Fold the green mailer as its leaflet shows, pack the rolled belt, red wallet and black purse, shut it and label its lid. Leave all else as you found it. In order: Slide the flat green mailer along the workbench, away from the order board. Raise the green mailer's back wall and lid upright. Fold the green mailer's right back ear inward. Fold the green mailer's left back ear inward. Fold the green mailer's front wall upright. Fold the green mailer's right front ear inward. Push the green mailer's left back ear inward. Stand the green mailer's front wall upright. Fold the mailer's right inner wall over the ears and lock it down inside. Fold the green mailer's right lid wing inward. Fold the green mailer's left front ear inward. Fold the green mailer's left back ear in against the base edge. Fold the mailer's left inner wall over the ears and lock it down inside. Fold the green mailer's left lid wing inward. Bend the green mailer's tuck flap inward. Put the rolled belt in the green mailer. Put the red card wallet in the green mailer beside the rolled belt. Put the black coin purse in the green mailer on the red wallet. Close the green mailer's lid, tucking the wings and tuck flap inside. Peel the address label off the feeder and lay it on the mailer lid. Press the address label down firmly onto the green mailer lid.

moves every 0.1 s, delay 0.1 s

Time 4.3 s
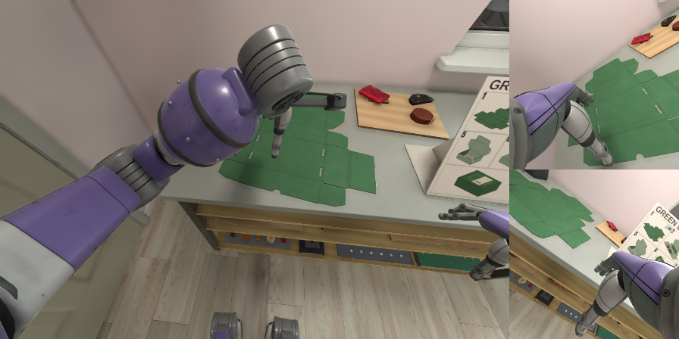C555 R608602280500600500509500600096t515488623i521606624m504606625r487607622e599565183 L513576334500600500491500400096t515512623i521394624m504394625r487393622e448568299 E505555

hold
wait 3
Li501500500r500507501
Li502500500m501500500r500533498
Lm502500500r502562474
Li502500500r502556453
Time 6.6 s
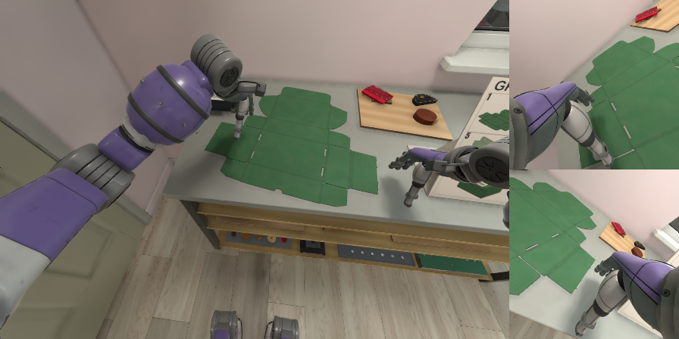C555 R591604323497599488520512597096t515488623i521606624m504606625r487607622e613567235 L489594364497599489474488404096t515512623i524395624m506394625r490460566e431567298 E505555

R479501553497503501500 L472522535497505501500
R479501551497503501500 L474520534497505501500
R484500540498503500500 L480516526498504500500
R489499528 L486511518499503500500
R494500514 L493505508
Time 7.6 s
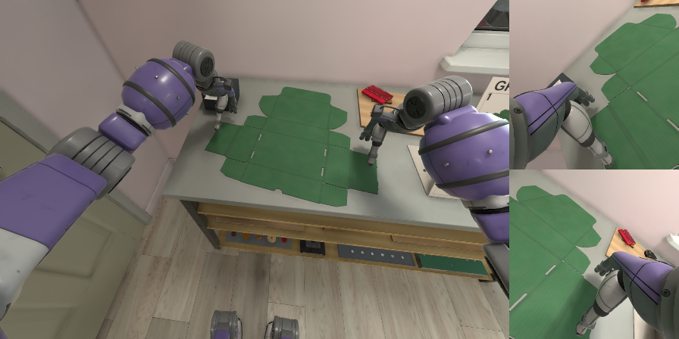C555 R582604347496598483525518595096t515488623i521606624m504606625r487607622e599572262 L476604380494598484466483408096t515512623i524395624m506394625r490460566e434562301 E505555

R502517495 L502517496
R502519495 L502520496
R501517497 L501517498500501500500
R500514499 L500513499
R500512500 L500512499
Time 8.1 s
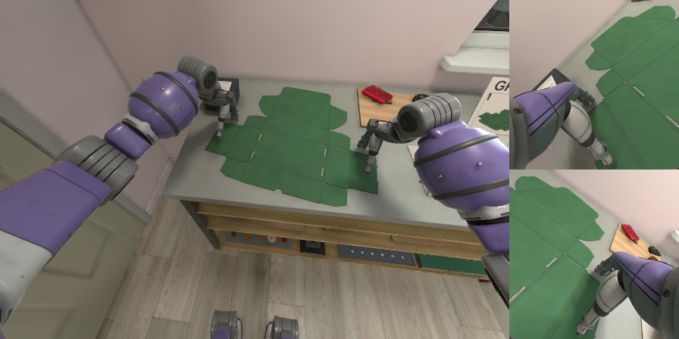C555 R582613345496598483525518595096t515488623i521606624m504606625r487607622e598575258 L477613378494598484465483408096t515512623i524395624m506394625r490460566e434565299 E505555

R500507500 L500507500
hold
hold
hold
R500504500 L500504500m501499500
R500506500 L500507500
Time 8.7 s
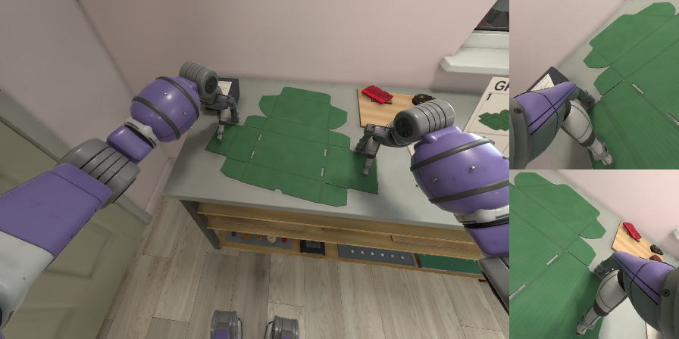C555 R582615345496599483525517595096t515488623i521606624m504606625r487607622e598575258 L477614379494599485465483408096t515512623i524395624m506395625r490460566e435566299 E505555

R500506500
hold
Lm501497501
hold
R499505499 L499506498
R498504496m500502501 L497504494m500496500
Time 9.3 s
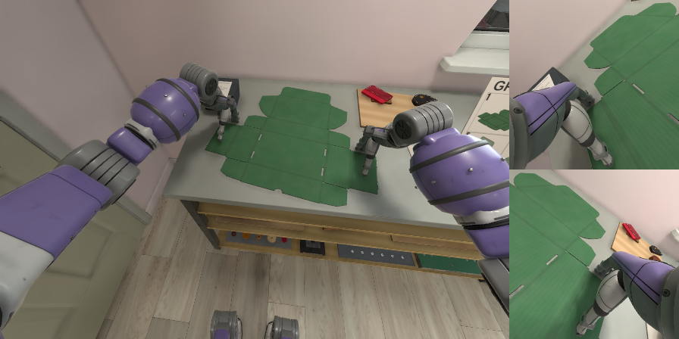C555 R582615345496599485525516596096t515488623i521606624m504606625r487607622e598576258 L477615379495599486465485408096t515512623i524395624m506395625r490460566e434567299 E505555

R496503492 L495502488497499501500m500496500e488502495
R493503489498499501500 L491502482e482504491
R490503486498498501500m501497502 L487502478498498500500m500503501e479506487
R489503484498498501500m501494502 L485502476498497500500m500504501e477507485
R488503484498497501500m502493502 L485502476498497501500m500505501
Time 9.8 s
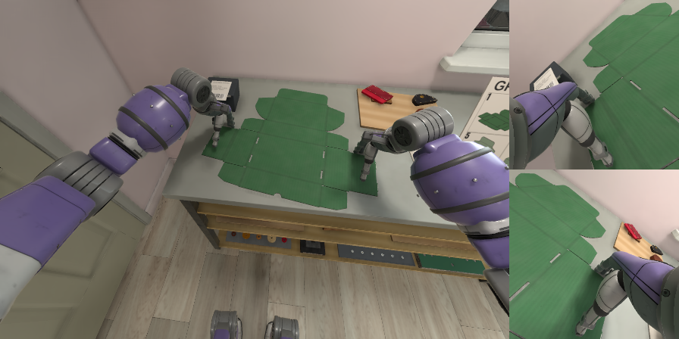C555 R579615340497599485523515596096t515488623i521606624m503611625r487607622e600577254 L472614370495599485468484407096t515512623i524394624m507389625r490460566e424570293 E505555

R487503484498497501500m501493501 L485502475498497501500m500505501
R487503485498497501500m501492501 L485502476498497500500m499506501
R486503485497497500500m501492501 L484503476498497500500m499506501
R486503485497497500500 L484503475498497500500m499506501
R485503485498497501500m501494501 L484502475498497500500
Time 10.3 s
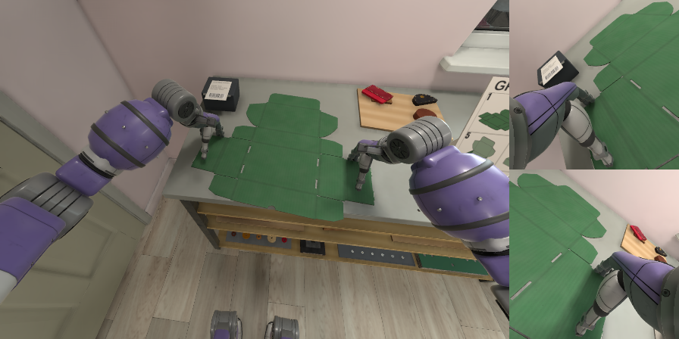C555 R572615332498599484518516597096t515488623i521606624m504607625r487607622e600578249 L464614357496599485472484405096t515512623i524395624m506392625r490460566e413572284 E505555

R485503484498497501500m501494501 L484502476498497501500i499499500m500506502
R486503485498497500500m501495501 L484502477498498501500
R486503486498497500500 L484503476498498500500m500505501
R484503486498497501500m501497501 L483503476498497500500
R484503486498497501500 L483503476498497500500i501500500
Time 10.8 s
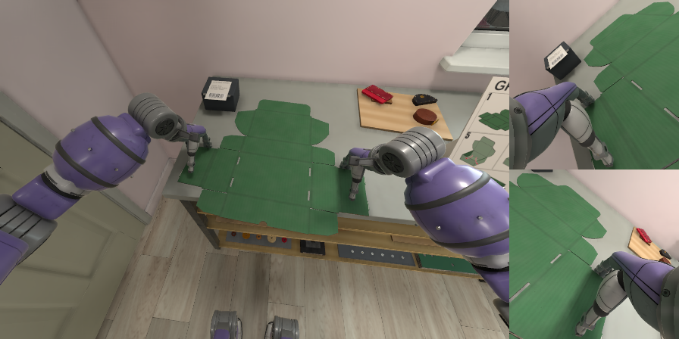C555 R565615325498599484513516598096t515488623i521606624m504604625r487607622e600579246 L456614345496599485477484404096t515512623i523395624m507395626r490460566e402571274 E505555

R484503487498497501500m501498501 L483503476498497500500m499503501
R484503487498497500500m501498501 L483502477498497500500m499502501
R484503486498497500500m501498501 L482502477498497501500
R484503486498497501500m501498501 L482503477498497501500m500502500
R485503488498497501500m501498501 L483503478m500502500
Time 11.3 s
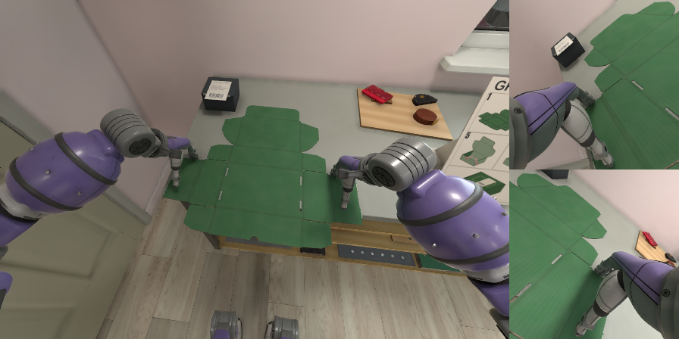C555 R557614319499599484509516598096t515488623i521606624m504605626r487607622e599581243 L447614334497599485482484403096t515512623i524395625m506395626r490460566e392567263 E505555

R487503490498497501500m501498501 L485503480498498500500i500498499
R491503493m501498501 L491502488
R496504497498499500500 Lm499501500
Lm499501501
Rm501498500 Li500496499
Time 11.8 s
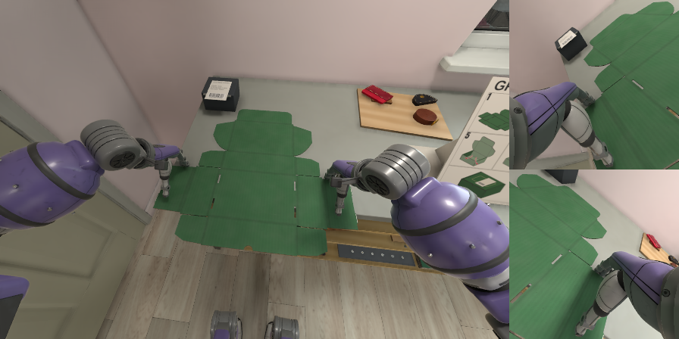C555 R554615316500599484506516599096t515488623i521606624m504606626r487607622e598582243 L444614329497599484483484403096t515512623i524396625m506395625r490460566e388563258 E505555

R500502499
R501496504498498501500 L499501500
R504489509499496501500 L499499502i500499500
R510488511502492501500m500501500 L500496504i500501500m499500500
R515492508504487501500 L501494504
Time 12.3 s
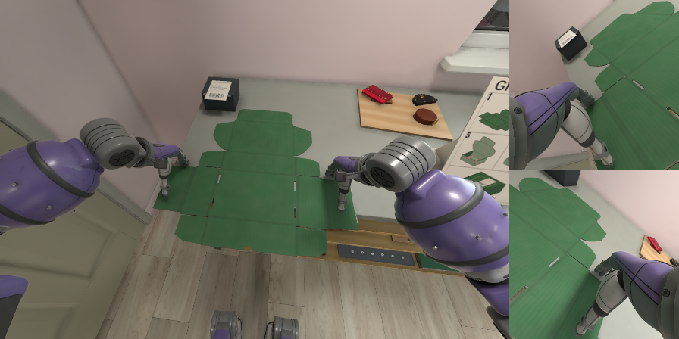C555 R556611319499599485500515599096t515488623i521606624m505604626r487607622e600580244 L444613329497599483483483403096t515512623i524394624m506395626r490460566e388563259 E505555

R519494506504485501500m499502500 L501492504m500499499
R520495506505484501500 L501492504
R519495507505484501500 L500491504m501499500
R519495507505484501500 L500491503i500496499
R519495507505484501500 L500491503
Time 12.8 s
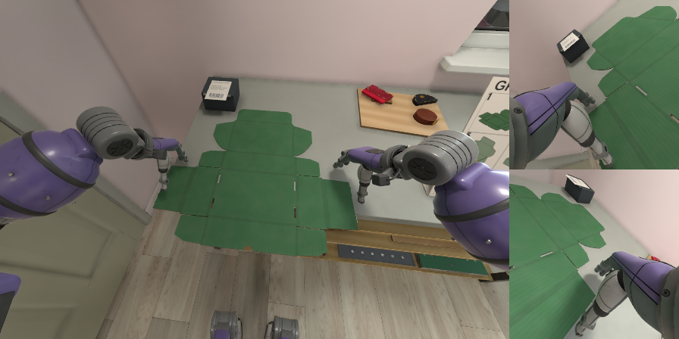C555 R566608323501600493471507595096t515488623i521606624m504606626r487607622e609571239 L444609331497598483483483403096t515512623i524397625m506394625r490460566e389563261 E505555

R519495506505485501500 L500493502
R515496505504487501500 L500495501
R511497504503490501500 L500496501
R506499503 L500497501
R502500501
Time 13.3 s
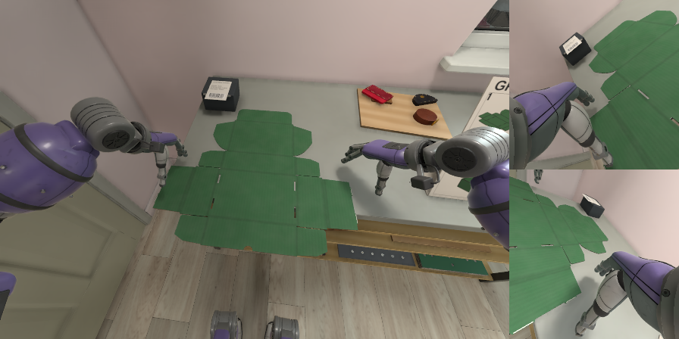C555 R573607326500600500452500588096t515488623i521606624m504606626r487607622e614565237 L444606332497598483483483403096t515512623i524394624m506394626r490460566e389562262 E505555

R500500500500500500500
hold
Rt501506502i501510496m500512498r499509497
Rt503518502i502508496m500519494r498518492
Rt504528503i503507496m501519493r497518492
Rt505542500i502507496m501518491r497517490
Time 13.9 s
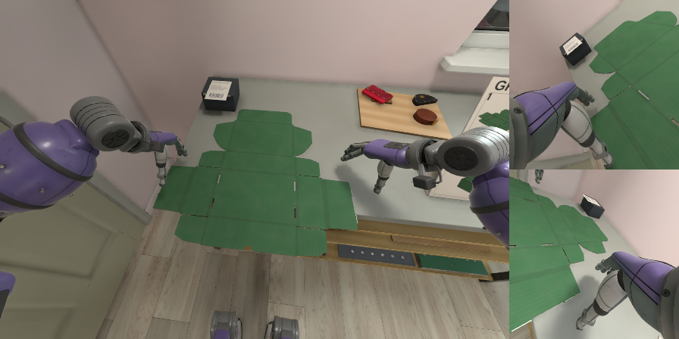C555 R573606326500600500452500588096t517504626i523611622m504623621r486622615e614565237 L444606332497598483483483403096t515512623i524394624m506394626r490460566e389562262 E505555

Rt505543494m500517490r497516489
Rt505543486m500514492r498515488
Rt505540479i501508496m500510494r499512489
Rt505534476m500507496r499508492
Rt504527475i501507496m500506496
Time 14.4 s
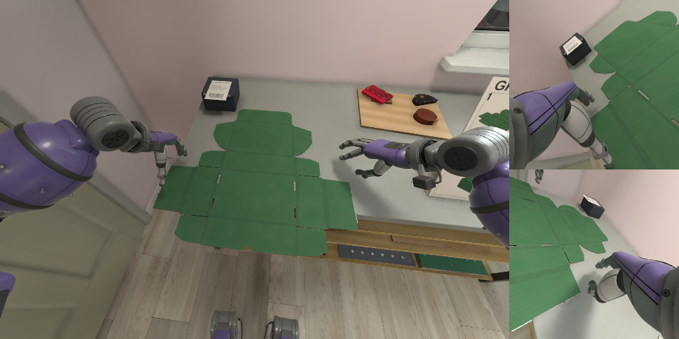C555 R573606326500600500452500588049t525567607i524619618m504644610r483643599e614565237 L444606332497598483483483403096t515512623i524394624m506394626r490460566e389562262 E505555

Rt503517480i501507495m500506496
Ri501507495m500505496
Ri501507495m500505496
Rt498501499i501507495m500504496
Rt498500500i500507495 L502500499
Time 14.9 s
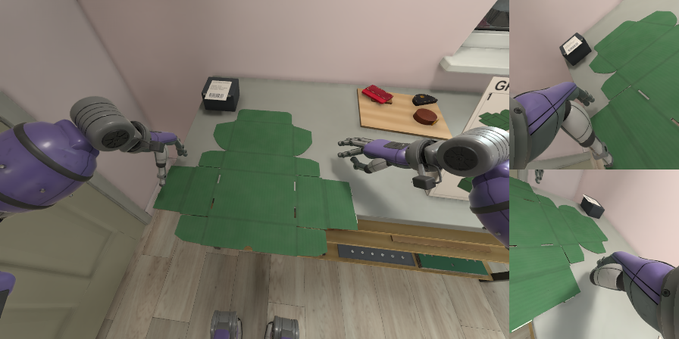C555 R573606326500600500452500588040t528584587i525625614m504652603r482645597e614565237 L444606332497598483483483403096t515512623i524394624m506394626r490460566e389562262 E505555

R501502502501498501500i500507495 L512501496501500500500
R502504504502497501500i500507495 L524502492502501500500
R503506506502495502500i501506494 L536502487503503499500e512514506
R503507508503494502500t499499500i501506494 L545502485504504499500e518518508
R504508510504493503500t499498502i501506494 L549503484504504499500e524523510
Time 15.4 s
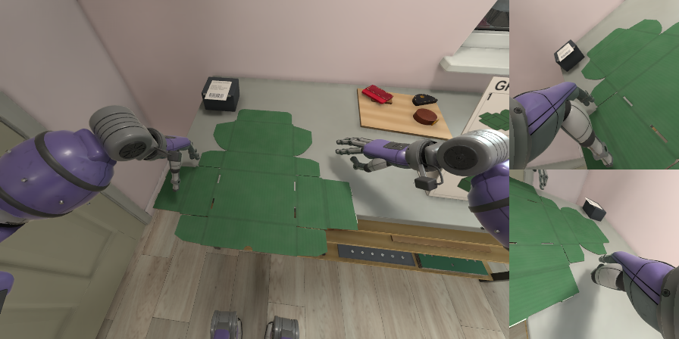C555 R573609329497600503446496584045t526583588i525632609m504653602r482645597e613566238 L458607327497599487480487403096t515512623i524394624m506394626r490460566e394568265 E505555

R505510511504492503500t499497503i501506494 L549503483504503499500
R505510511504492503500t499497504i501506494 L549504483504503499500
R505509511504492503500t499496505i501506494 L549503483505504499500
R505510511504491503500t499496506i500506494 L551503483505504498500
R505510511504491503500t499496506i500506494 L548503483504504498500
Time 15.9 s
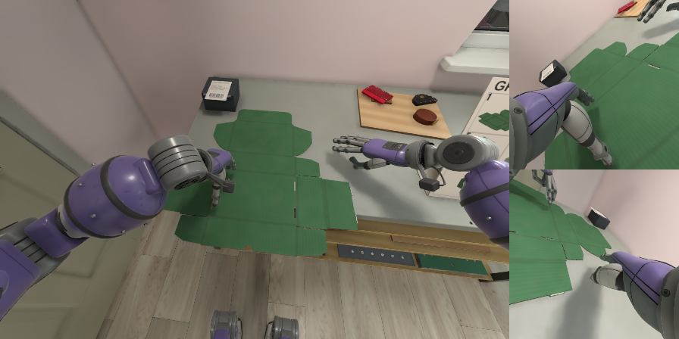C555 R576614335491599509434487574053t525578594i526639603m504653602r482645597e610569242 L484609319499600496474496404096t515512623i524394624m506394626r490460566e411582270 E505555

R504511512504492503500t499496505i500505493 L548503483504504499500e537518508
R503510513504493503500t500497504i501505494 L544504485504503499500e534514506
R501510514503494502500t500498504 L532510489503502499500
R498509515502496501500t499499503i501504495 L518516494
R496507513i500501498 L508519497500501500500
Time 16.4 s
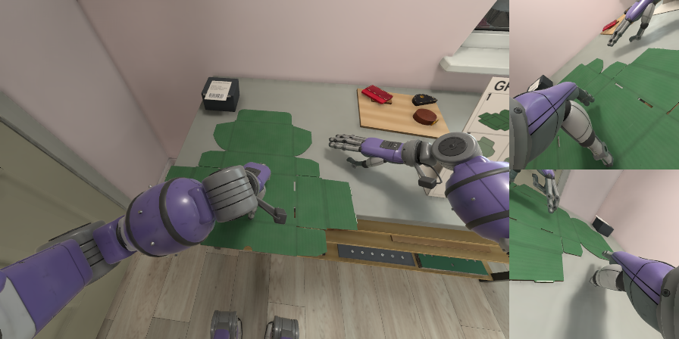C555 R576619342485598514427479565060t524574601i527645595m504653602r482645597e604573249 L504613313500600502469502405096t515512623i524394624m506394626r490460566e426589271 E505555

R497505510t499500502 L502517499
R499502506t500500502i500498502 L500511499504500499500
L499505498507500499500
R500500500t500500502 L499504497508500499500
Rt500500502 L499504497509500499500m500499500
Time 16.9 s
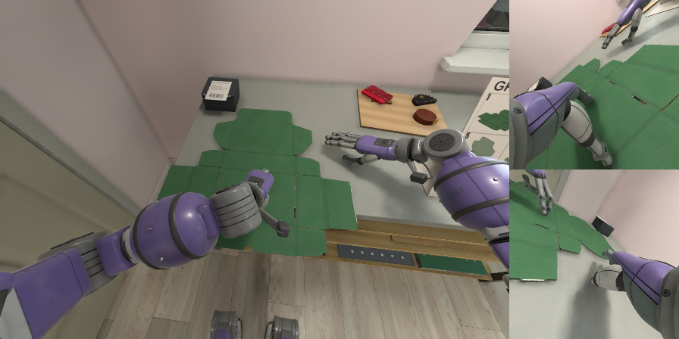C555 R576621345485598514426479564059t523574603i527644597m504653602r482645597e603574252 L505617312502599511469511406096t515513623i524394624m506394625r490460566e425591267 E505555

L499503497510500499500
Rt500499502 L498504497510500499500
L498504498510500499500t501499501
R498500502500499500500t500500501 L499504498510501499500
R490501507500496501500 L499504498509500499500e493500493
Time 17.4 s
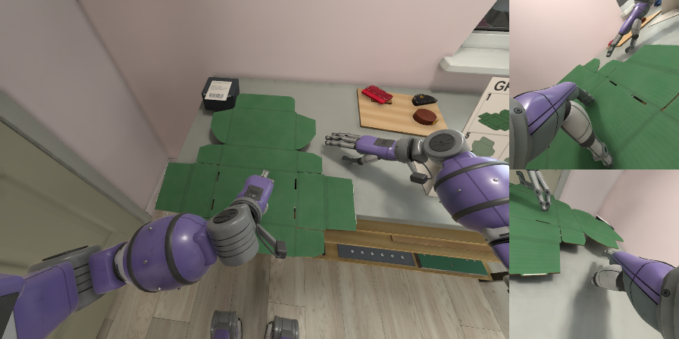C555 R575621345485598514426479564060t523573606i527643597m504653602r482645597e602574252 L505616312504596528469528409096t515513623i524394624m506394625r490460566e422592262 E505555

R479502513501492501500t500501499 L499504499508500499500
R472502517501490501500
R470501518501489501500 Lt502498501m501500500
R472501517501489502500t501501498 L499504502497500501500
R476501515501491501500t501501499 L499504503492500501500
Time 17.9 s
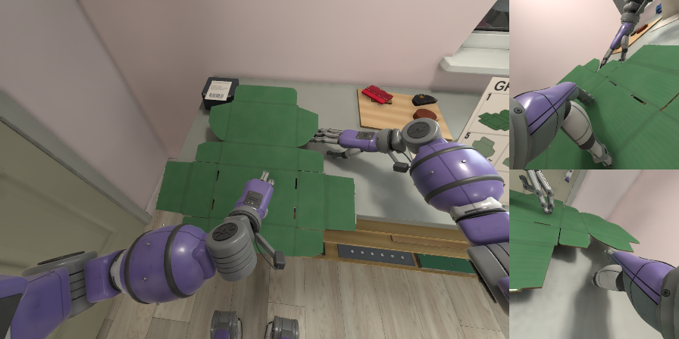C555 R562621353480597512417476550059t523574605i527643597m504653602r482645597e593575265 L505616311504594534469533411096t515513623i524394624m506393625r490460566e421592261 E505555

R487501509500495500500 L499505504489500501500
R494500504500498501500 L500506504488500501500
R494499505502498503500i500501499 L500507504488500501500t501498500m501501501
R490496510503495506500i500502498 L500508503487500501500
R487491511504493507500t500499500i500503496 L499509503488501501500
